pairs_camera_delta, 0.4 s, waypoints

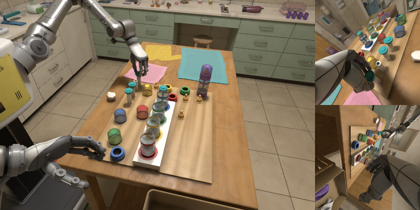R -169 163 495, 87 47 13, 14 -50 85, 78, tips 11 4 134, 25 98 136, 6 98 135, -11 99 131. L -101 -175 1054, -2 76 64, -69 -48 54, 35, tips 14 -22 134, 26 -73 135, 7 -74 136, -11 -43 71. Base. Camera 1499, 2 -77 -64

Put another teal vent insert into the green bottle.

R: position x=+0 y=+0 z=+0 grip=-1 thumb thumb_x=+0 thumb_y=+0 thumb_z=+0 index index_x=+0 index_y=-1 index_z=+0 middle middle_x=+0 middle_y=-1 middle_z=+0 ring ring_x=+0 ring_y=+0 ring_z=+0 | L: position x=+2 y=-46 z=-39 grip=-18 thumb thumb_x=+1 thumb_y=-14 thumb_z=-3 index index_x=-1 index_y=+4 index_z=-1 middle middle_x=+0 middle_y=+7 middle_z=-2 ring ring_x=+0 ring_y=+0 ring_z=-4 | base forward=+0 left=+0 turn_left=+0.0
